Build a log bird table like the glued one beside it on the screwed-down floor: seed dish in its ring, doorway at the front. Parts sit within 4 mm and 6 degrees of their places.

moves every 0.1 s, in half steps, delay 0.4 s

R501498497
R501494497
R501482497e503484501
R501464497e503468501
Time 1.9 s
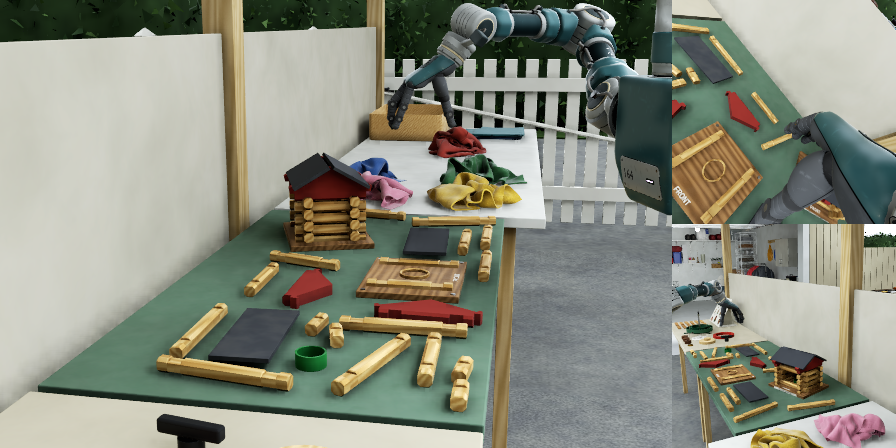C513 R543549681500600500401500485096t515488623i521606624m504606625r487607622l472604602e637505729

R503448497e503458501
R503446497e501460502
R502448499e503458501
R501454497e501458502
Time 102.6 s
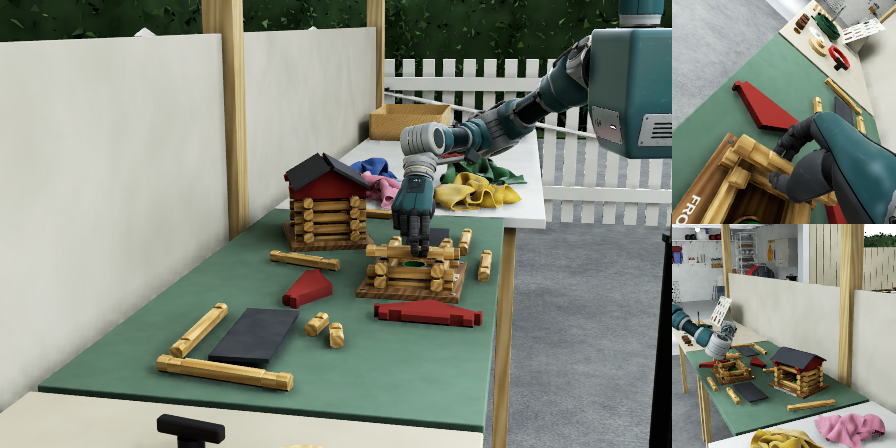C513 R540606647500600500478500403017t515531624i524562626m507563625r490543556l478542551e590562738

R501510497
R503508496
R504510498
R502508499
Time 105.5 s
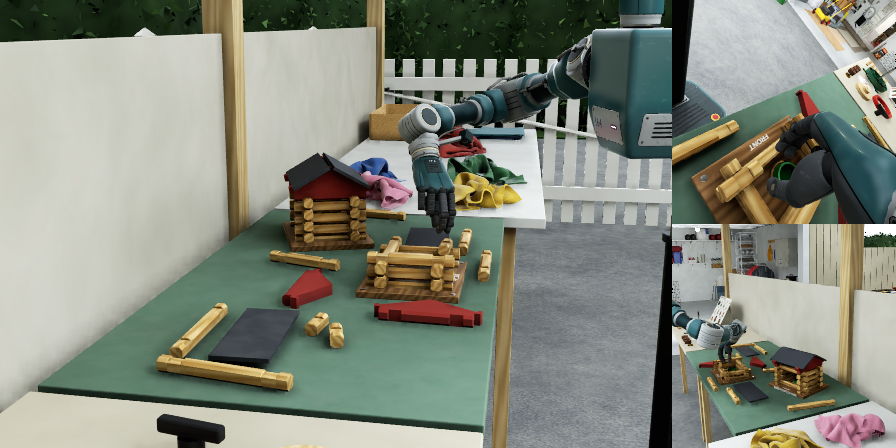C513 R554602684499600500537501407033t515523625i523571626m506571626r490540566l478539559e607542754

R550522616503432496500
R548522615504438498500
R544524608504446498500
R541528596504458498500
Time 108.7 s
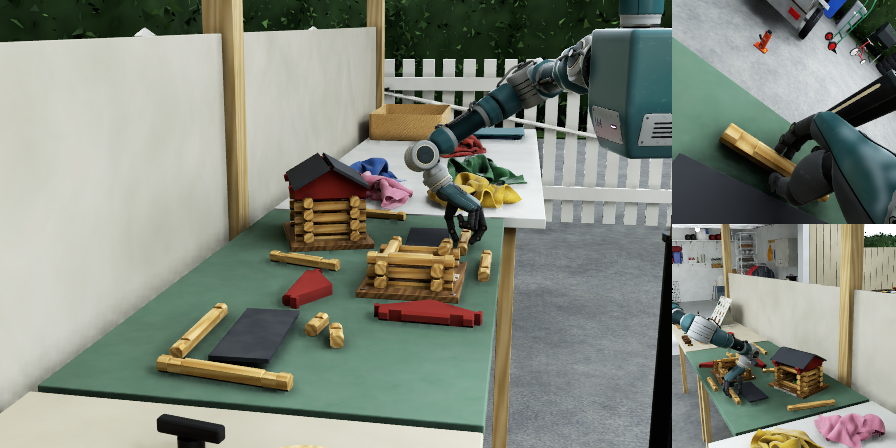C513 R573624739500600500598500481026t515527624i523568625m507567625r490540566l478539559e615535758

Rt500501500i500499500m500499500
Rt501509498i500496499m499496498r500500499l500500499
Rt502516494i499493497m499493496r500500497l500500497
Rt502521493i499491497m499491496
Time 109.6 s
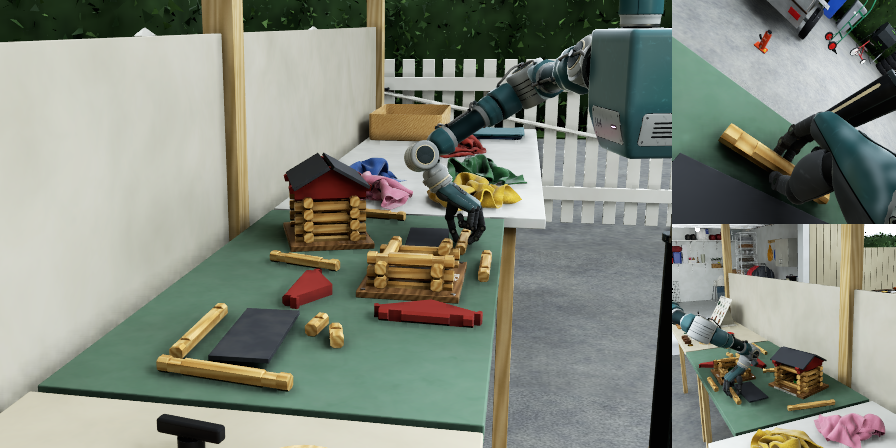C513 R573624739500600500598500481017t515531624i524563625m506562625r490540563l479539557e615535758

R486452476500516500500r500501497l500500498
R474452452500532500500
R468464444500552500500
R469474446500566500500r499501499l500501499
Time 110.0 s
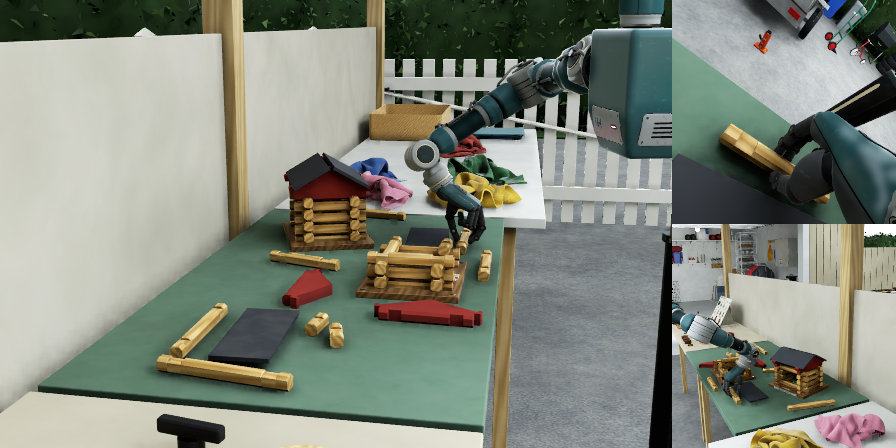C513 R573622739500600500598500480017t515531624i523563625m507562625r490540560l479540554e616533758

R474480452500574500500
R476482456499576503500
R477484458499576503500r500501499l500501499
R477484458501576502500
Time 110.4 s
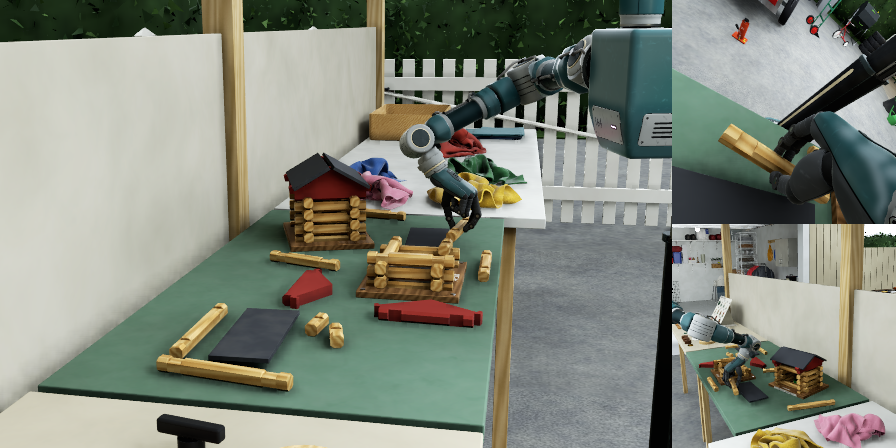C513 R568614730500600500590500456017t515531624i523563625m507562625r490541558l479540552e615533758

R476484456501576502500
R474484457499576503500
R473484453499576503500
R470484448499574503500
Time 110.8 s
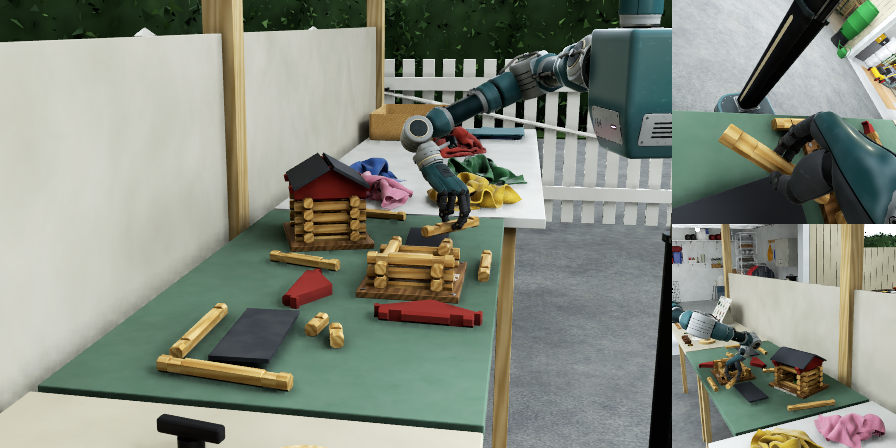C513 R563611721500600500555500417017t515531624i523563625m507562625r490542557l478541551e618528759

R461480430499560503500
R453478414499540503500
R444480400498520501500
R445484402e451576486
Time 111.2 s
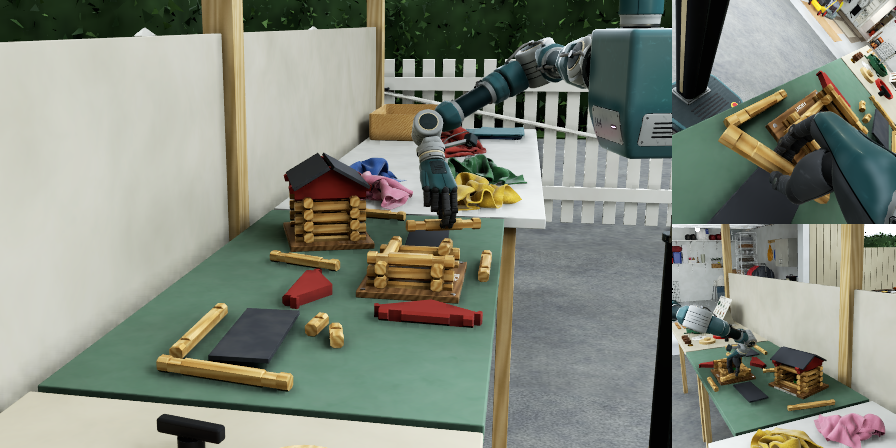C513 R557607712501600500505500400017t515531624i523563625m507562625r490542556l478542551e621521760

R458498425e452560484
R475510454e469542486
R495514480
R501506493
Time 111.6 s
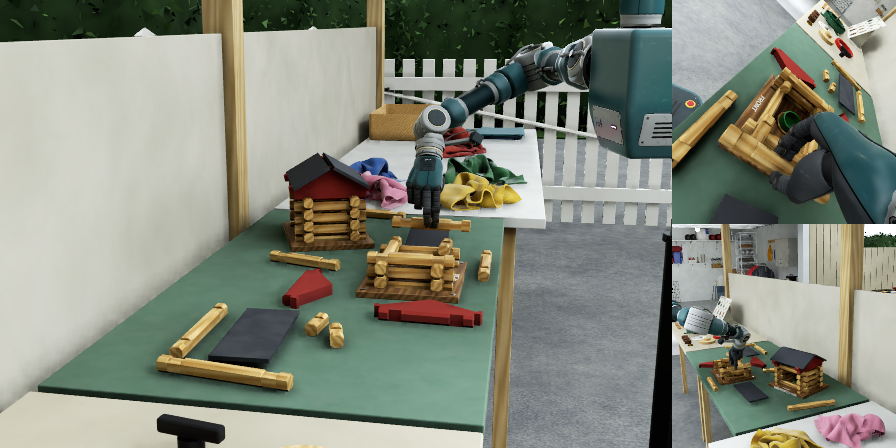C513 R547604695500600500480500402017t515531624i523563625m507562625r490542556l478542551e615532758

hold
hold
R502500499
R505504502498500501500
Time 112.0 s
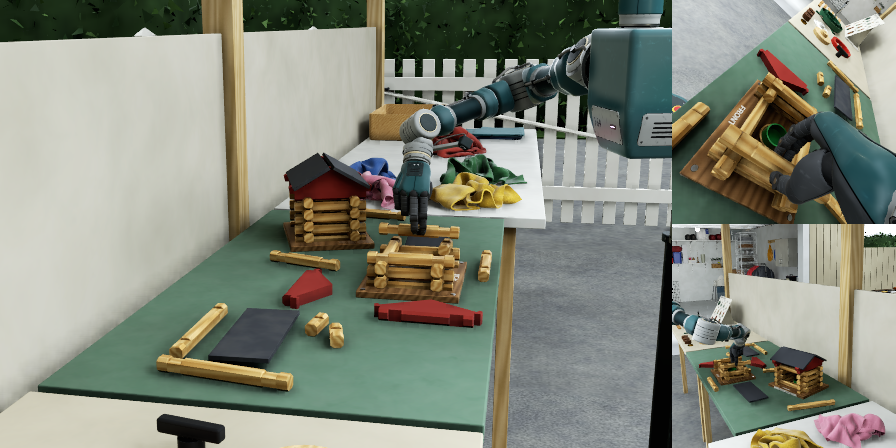C513 R543605687501600500480501402017t515531624i523563625m507562625r490542556l478542551e610538756

R506506504
R505508502497498499500
R502508499
R501510497
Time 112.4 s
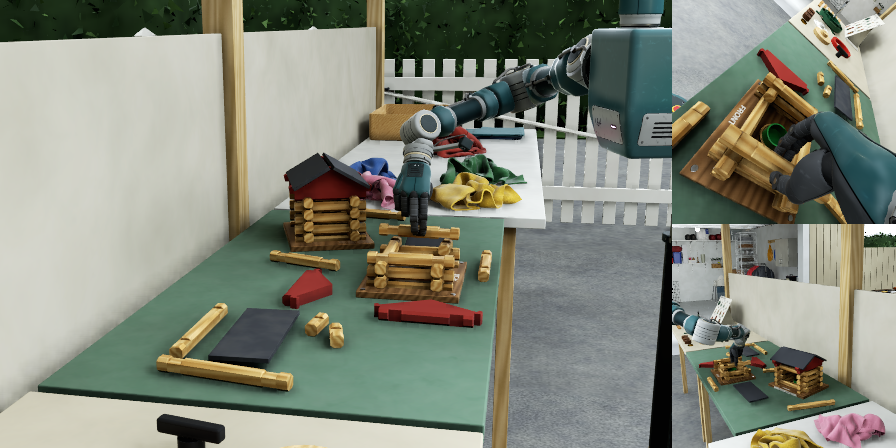C513 R543605687500600500480500402017t515531624i523563625m507562625r490542556l478542551e610538756

R504510498
R504510498
R502510499
R501510497
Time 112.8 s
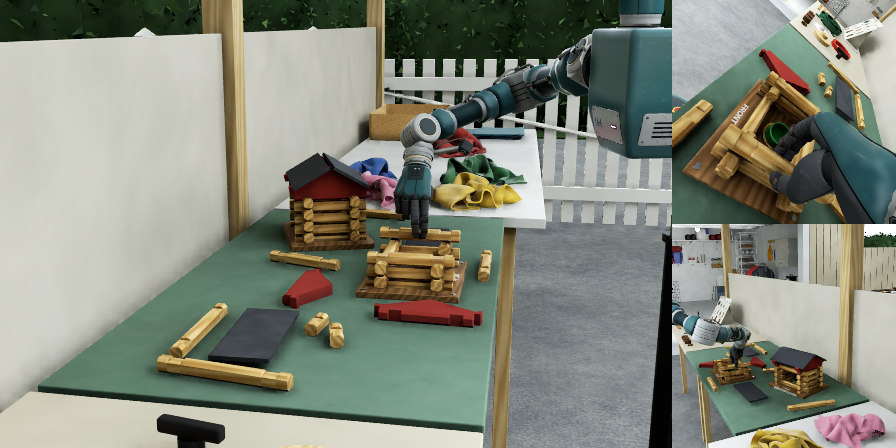C513 R543607688501600498481499402017t515531624i523563625m507562625r490542556l478542551e611539756

R502508499
hold
hold
R504500498t501514496i499492498m499493498r500501500
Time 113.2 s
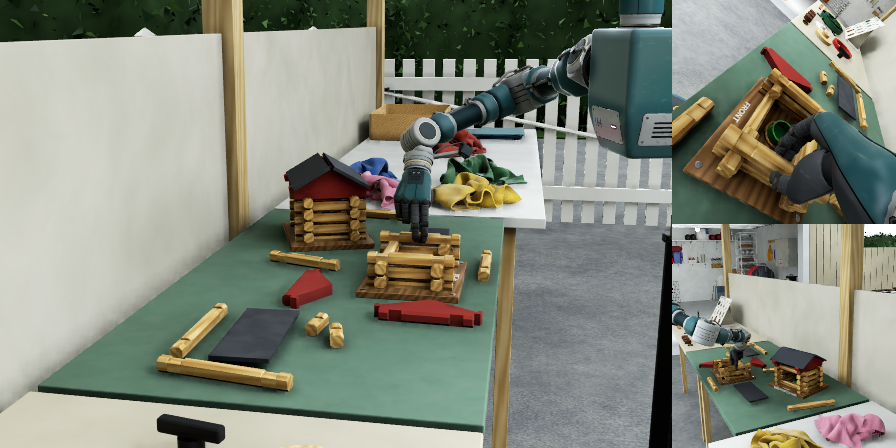C513 R543610688501600498481499402017t515531624i523562625m507562625r490542556l478542551e610540756

R504498498t500505499i500497499m500497499
Rt500499500i500501500m500501500r500499500
R502500499t500499500r500499500
Rt500499500i500502500m500502500
Rt500498500i500502500m500502500
Rt500494500i500506500m500506500r500500501l500499501
R501496497t500489500i500511500m500511500r500498503
R501480497t500485500i500515500m500515500r500499506l501498505
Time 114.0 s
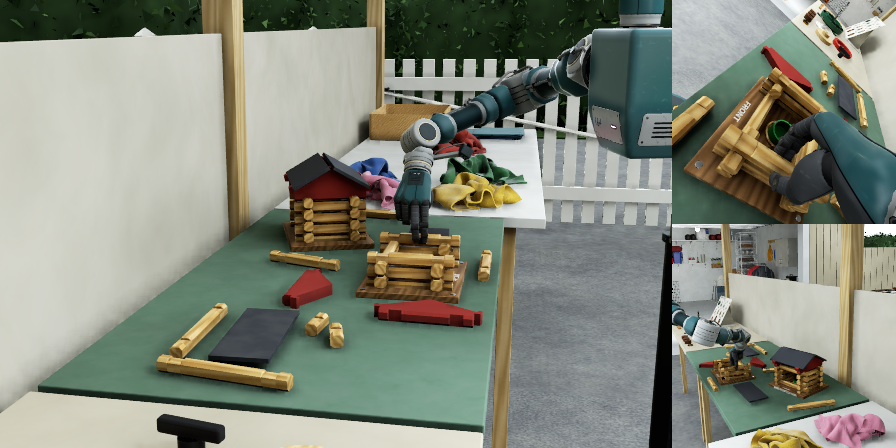C513 R543610688501600498481499402021t515528624i523564625m507564626r490542556l478542551e610540756

R498464492t500483500i500516500m500517500l501499504
R483450466t500486500i500514500m500514500r500500503l501498504
R465448433500502500500r500500502l501499503
R445462402r500500502
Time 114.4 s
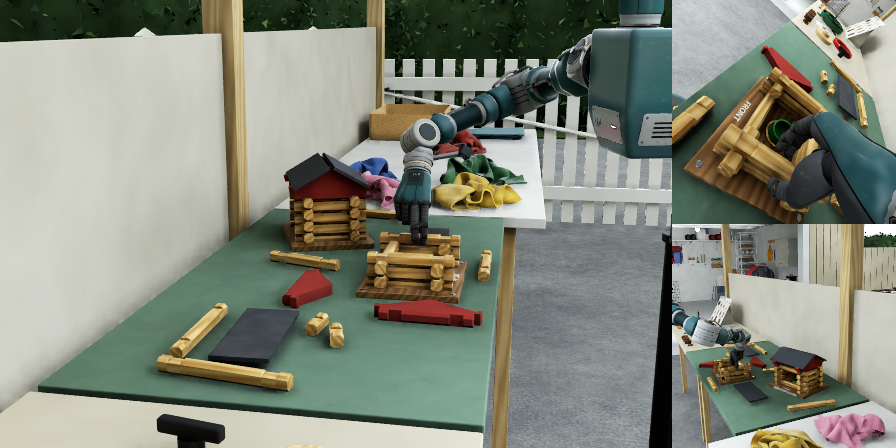C513 R543609688501600498481499402043t515518624i523576626m507576626r490540560l478540553e611539756

R437484386500504500500r500500502l500500502
R434500379500506500500r500500502e403564430
R434506379500506500500
R435508381501506502500r500500501l500501501
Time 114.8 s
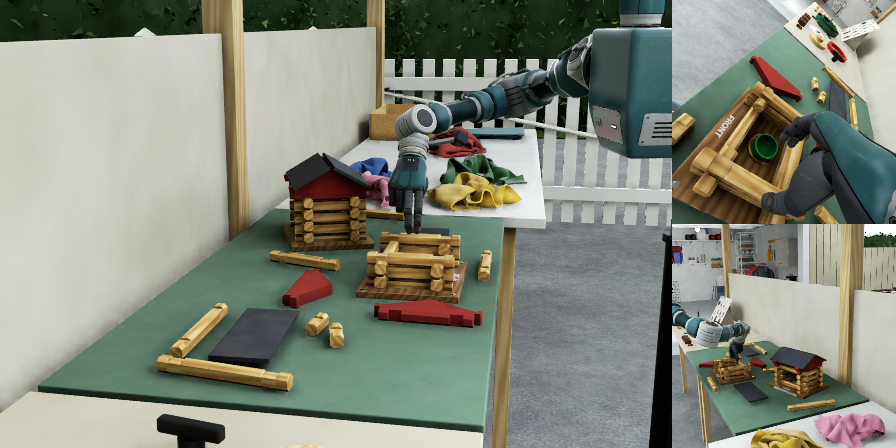C513 R537599677501600499480499402070t515504624i524590626m507590626r490540564l479538558e602545752

R436510380501506502500
R435512381501506502500
R435512381501506502500
R435512382499506503500
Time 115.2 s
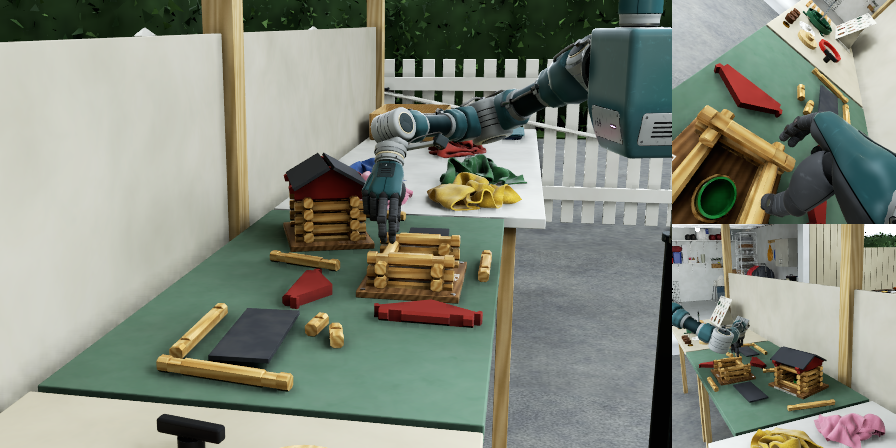C513 R523600653501600499476500403071t515504624i524590626m507590626r490540566l479539559e582558736

R435514382499506503500
R434518383499506503500
R434522383501506502500
R438534392
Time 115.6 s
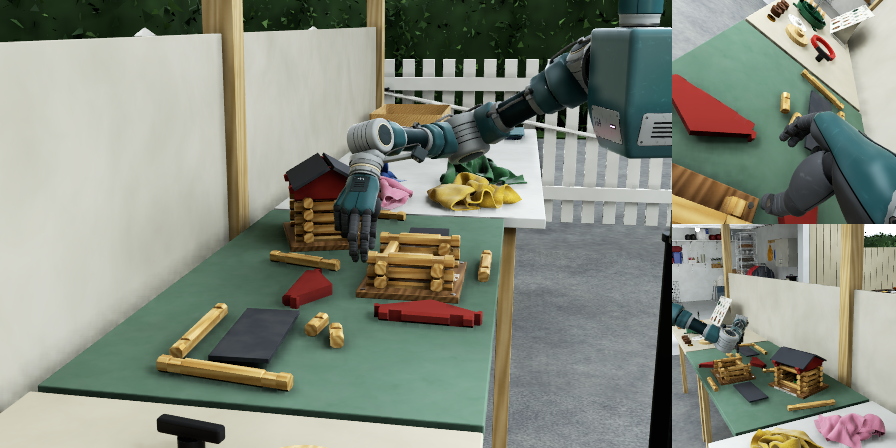C513 R509602628501600500472500404071t515504624i524590626m507590626r490540566l479539560e567563714

R448544408501504502500
R466550439
R483548470
R496532495
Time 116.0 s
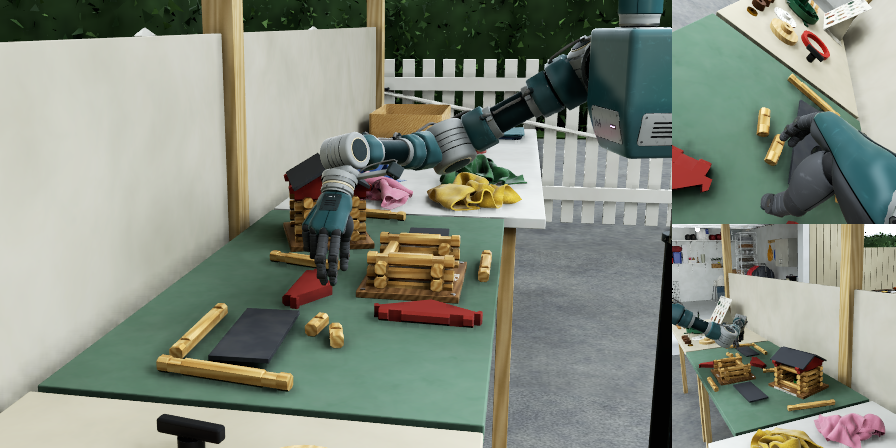C513 R495607605501600500469501405071t515504624i524590626m507590626r490540566l479539560e557563689

hold
R503500501
hold
R502502499
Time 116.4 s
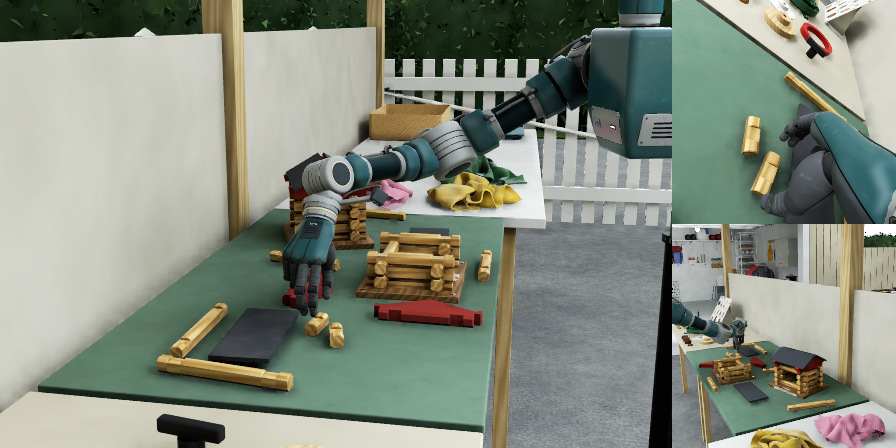C513 R490615596501600500468501405071t515504624i524590626m507590626r490540566l479539560e556564676

R504518503e500500500
R505532506501498502500
R503542505
R503538501
R504524498
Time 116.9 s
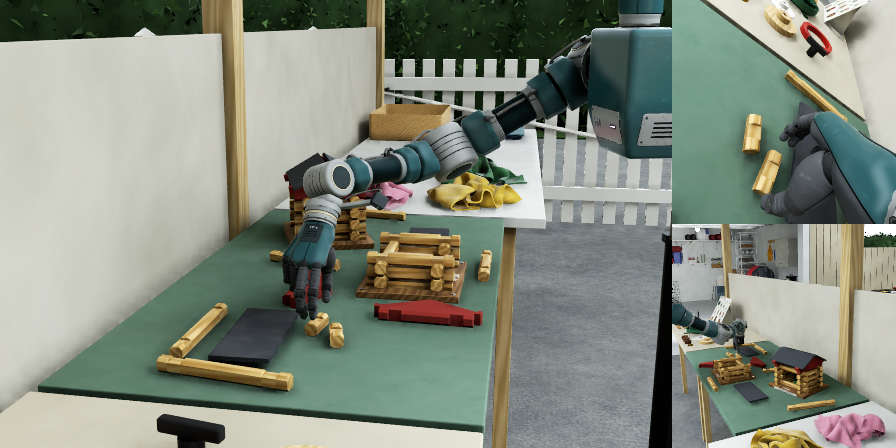C513 R490616597500600500468500405071t515504624i524590626m507590626r490540566l479539560e556564677

hold
hold
hold
Rt500503500i500498500m500497500
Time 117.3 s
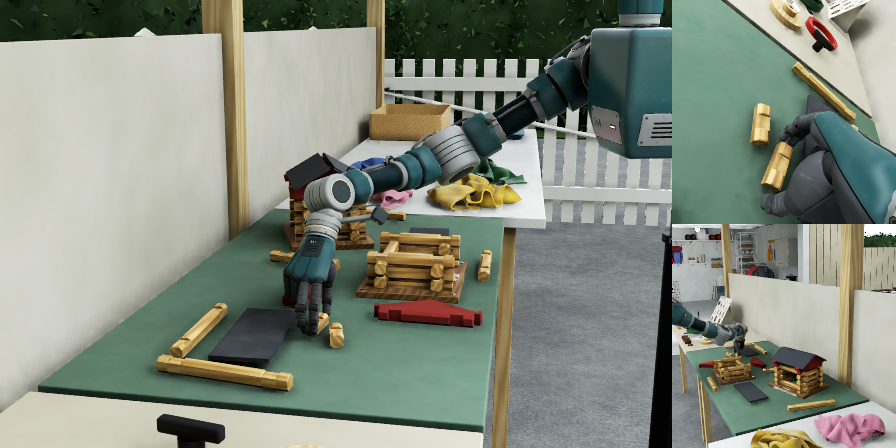C513 R491624597500600500469500405071t515504624i524590626m507590626r490540566l479539560e557566675

Rt500505500i500496500m500495500
Ri500496500m500495500
Rt500505500i500496500m500495500
Rt500504500i500496500m500495500
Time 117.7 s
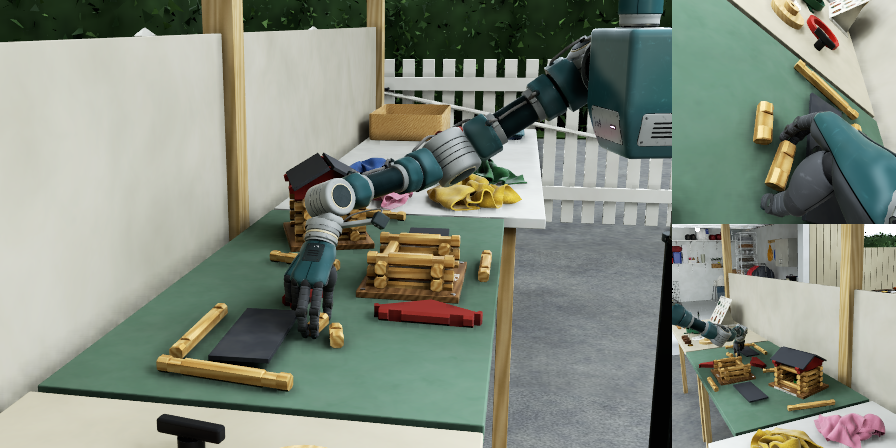C513 R491624597500600500469500405070t515504624i523589626m507589626r490540566l479539560e557566676

Rt500504500i500495500m500495500
Rt500499500i500496500m500500499
Rt501500500i501500500m500499500
Rt501509500i500498500m500496499r500500499l500500499
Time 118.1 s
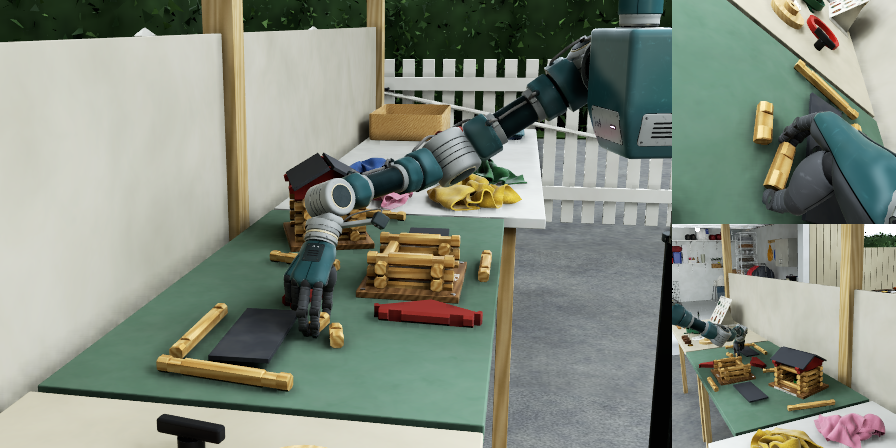C513 R491624597500600500469500405059t515510624i523584626m507583626r490540566l479539560e557566676

Rt501518499i499494500m500492499r500500497l500500497
Rt501522497i499490499m499489498l501500497
Rr500500497
R502496499i499489499m500488498r500500497l501501498
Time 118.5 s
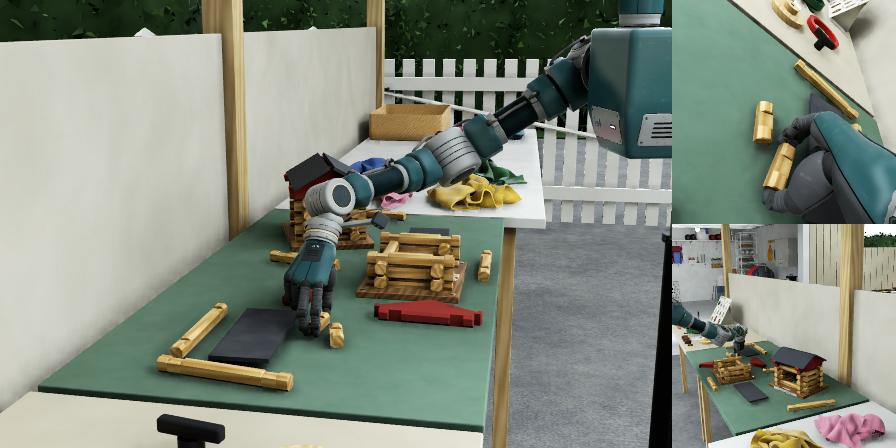C513 R491624597500600500469500405057t515510624i524582626m507582625r490540566l479539559e557566676

R502480499l500500498
R505462502t500521497r500500497l500500498
R523442515500498500500l500500498
R548432534r500501497l500501498
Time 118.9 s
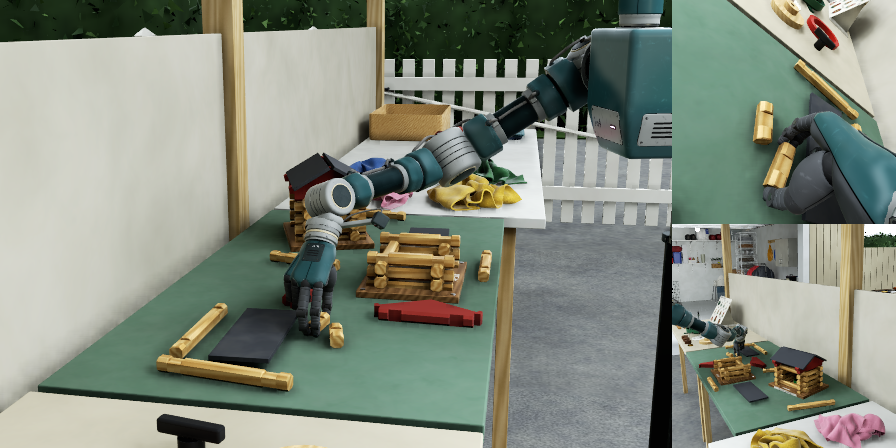C513 R491624597500600500469500405055t515512624i523582626m506581625r490540562l479540556e557566676

R572434556499496498500
R591448571499494498500
R601462578499492498500t501521497r499501498l500501498e540502617
R603468578499492498500
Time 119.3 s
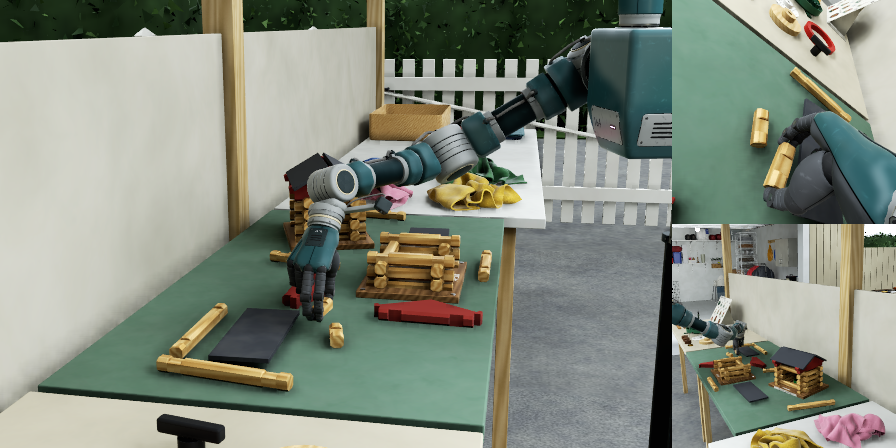C513 R495614601499600500469500405055t515511624i523581626m507581626r490540559l479540553e557565685

R604472580501492497500
R604474580501492497500r500502499
R604476580502494499500
R604480580502494499500
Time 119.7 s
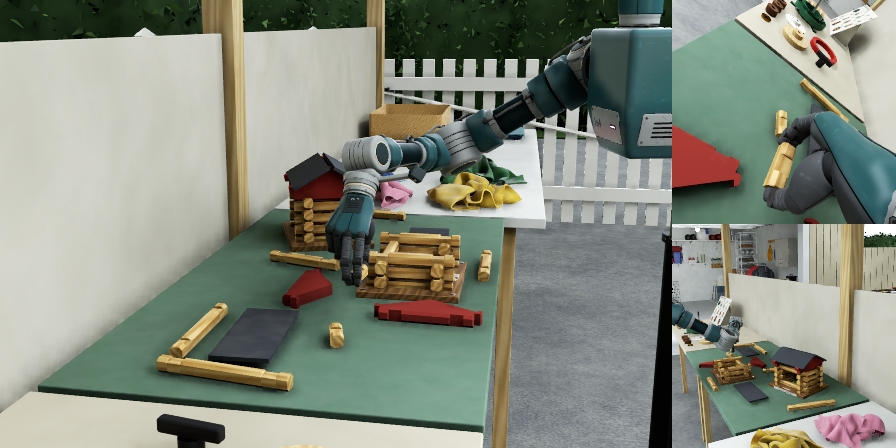C513 R513605617499600500474500404055t515511624i523581626m507581626r490542556l478541551e565566708

R601486578499494498500
R591492571499494498500
R568506551
R541516529
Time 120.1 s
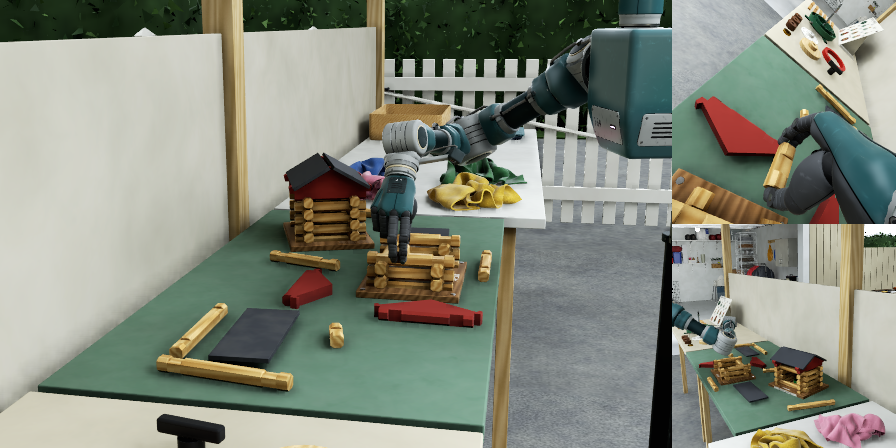C513 R534601634499600501478500403055t515511624i523581626m507581626r490543556l478542551e578563729

R519516511
hold
hold
hold
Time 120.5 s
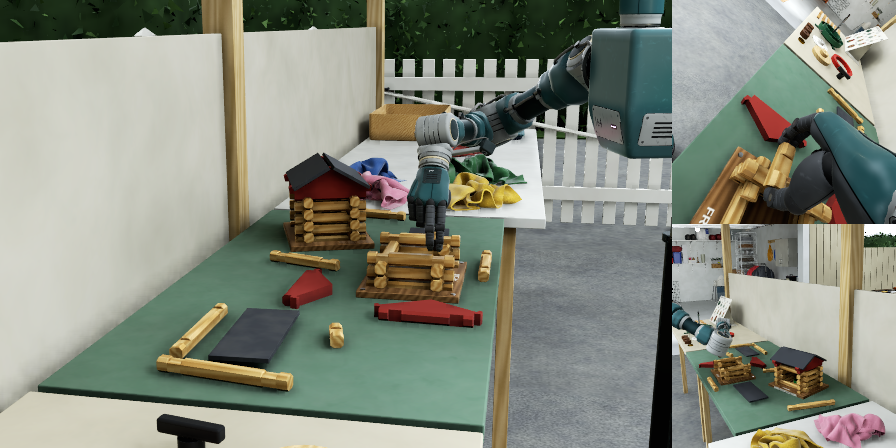C513 R548602645499600500480500402055t515511624i523581626m507581626r490543555l478542551e590558741

R502502499502500499500
R500506500
R500510500504498500500
R500510500
R501510497503500501500
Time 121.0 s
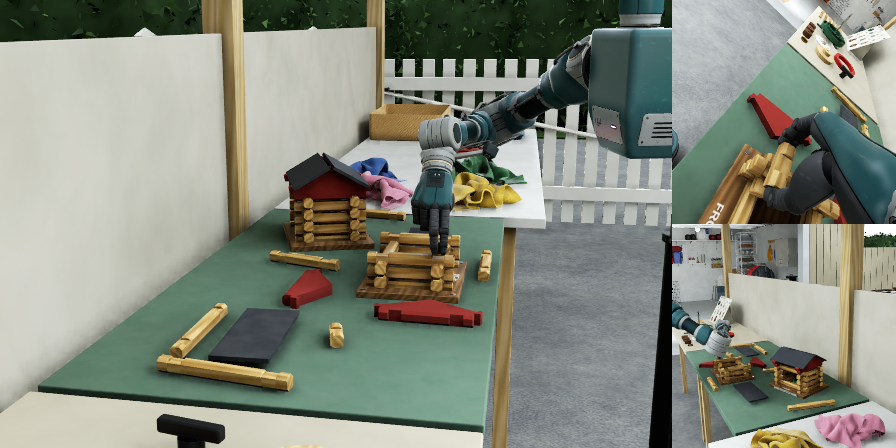C513 R549603646500600500480500402055t515511624i523581626m507581626r490543555l478542551e591558741

R502510499
R502512499
R502512499
R503510496
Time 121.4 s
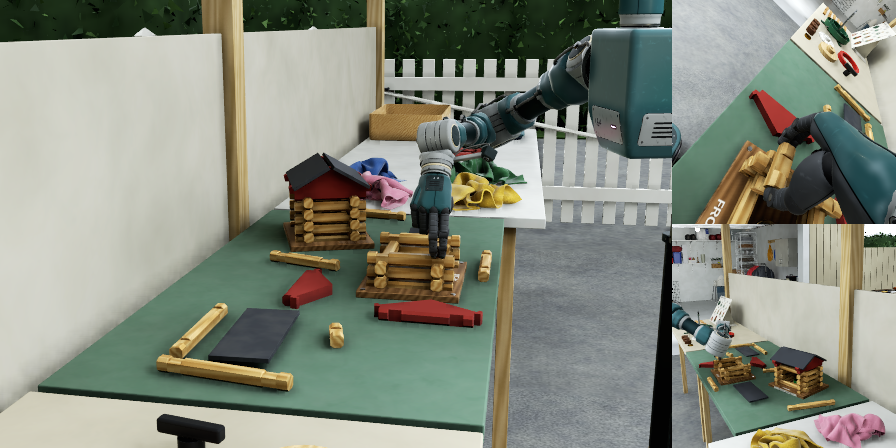C513 R548605646500600502481502402055t515511624i523581626m507581626r490543555l478542551e591559741

R503510496
R502508499
R502506499
hold
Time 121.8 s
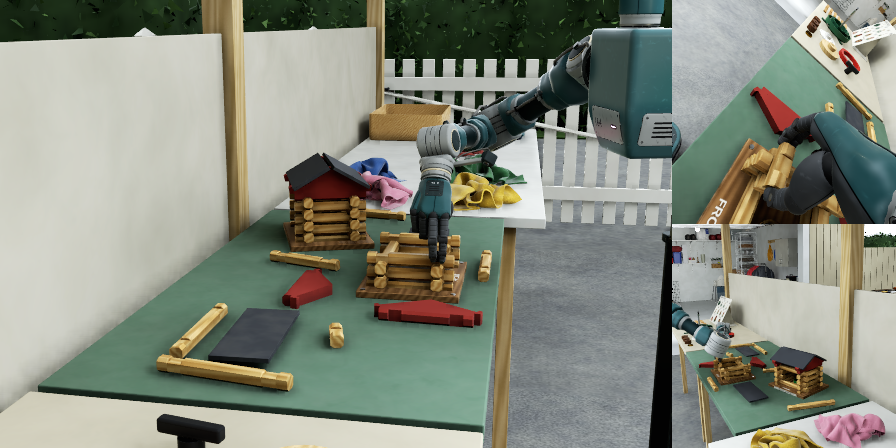C513 R548607646500600502481502402055t515511624i523581626m507581626r490543555l478542551e591559740

hold
R502502499t501511499i500495500m500494499
Rt500501500i500501500m500500501
R502500499t500499500m500501500
Rt500499500i500502500m500502500
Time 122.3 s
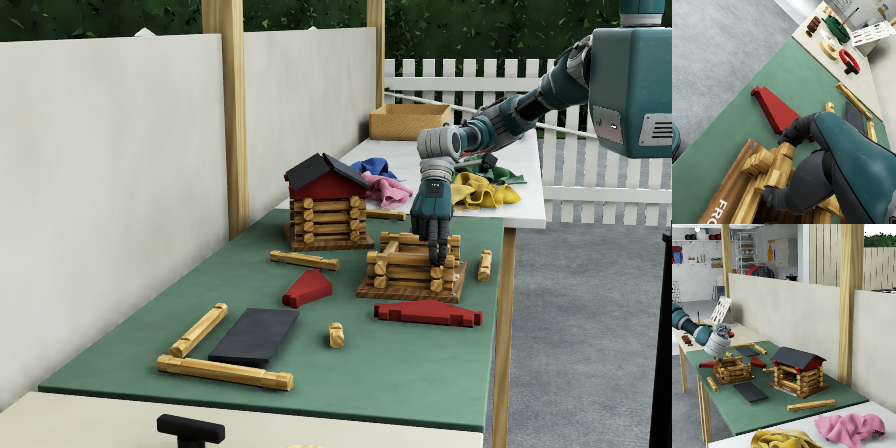C513 R548607646499600502481502402055t515511624i524581626m507581625r490543555l478542551e591560740

Rt500499500i500502500m500502499
R504498498t500498500i500503500m500503500
Rt500494500i500506500m500507500r500498504l500499503
R504496498t500495500
R501486497r500498507l501498506
R499468494m499501500r500500504
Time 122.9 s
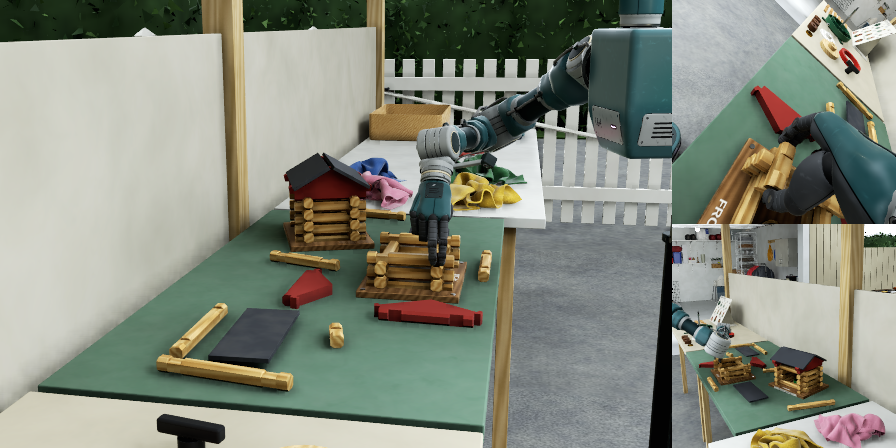C513 R548608646500600502481502402060t515509624i524584626m507584625r490543555l478542551e591560740

R488446481500498500500r500500504l500500503
R475434463500496500500l500500502
R453448436500494500500r500500502l500500502
R435474414500492500500r500500502
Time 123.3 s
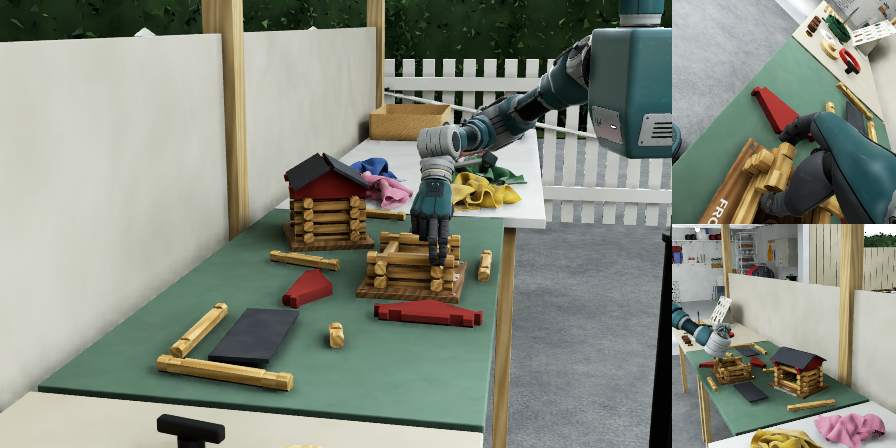C513 R548606646500600502480502402071t515504624i524589626m507590626r490541562l479540556e590559741

R426500400499490498500e417520405
R425516398498488501500r500499501e427516402
R427528402498488501500
R426534405499488503500
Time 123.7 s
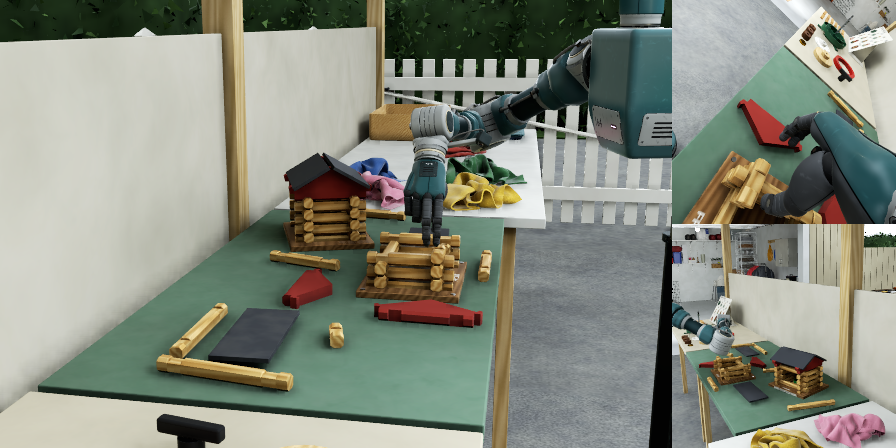C513 R541595637500600502484502401071t515504624i524589626m506590626r490541565l478539559e578561730

R425536406499488503500
R425536406499488503500
R426538405498488501500
R427540407498490501500
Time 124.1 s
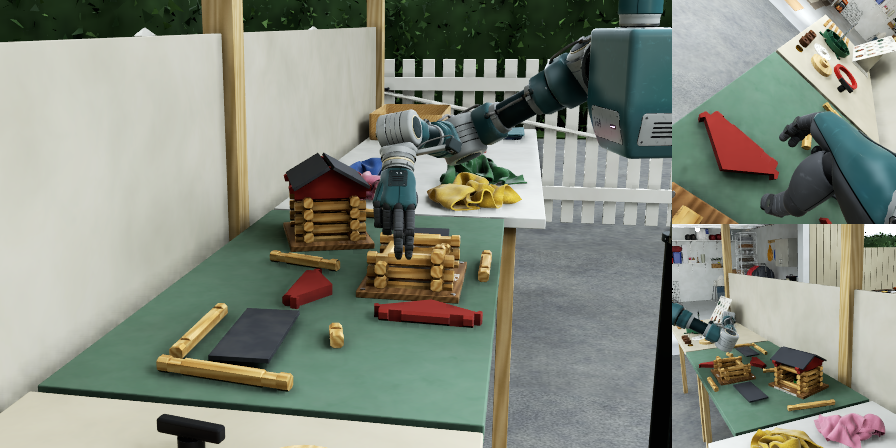C513 R526598617501600502492502400071t515504624i524589626m506590626r490540566l478539559e564564708

R431542414499492503500
R439544425499494503500
R459542449499496503500
R477536471e499486440
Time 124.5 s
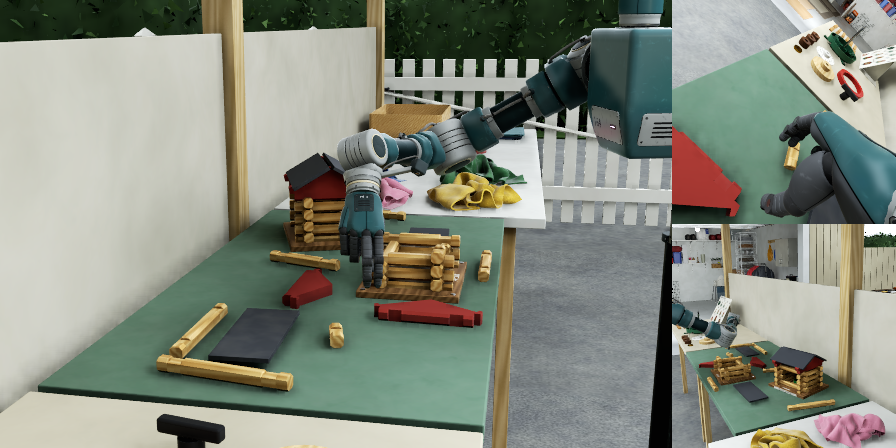C513 R511606598501600501501501400071t515504624i524589626m506590626r490540566l478539559e556563683

R491522491e499490476
R497508499
hold
hold
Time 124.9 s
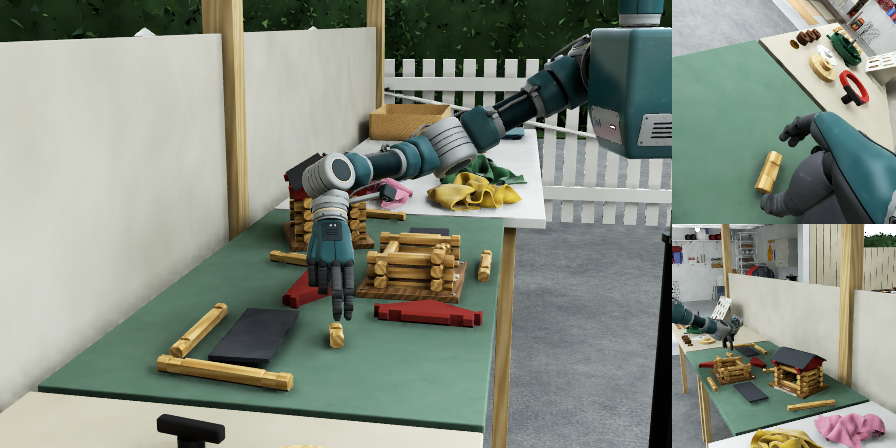C513 R500614584501600500506500400071t515504624i524590626m506590626r490540566l478539559e554559664

hold
hold
R504516504500498500500
R504534507e501500493
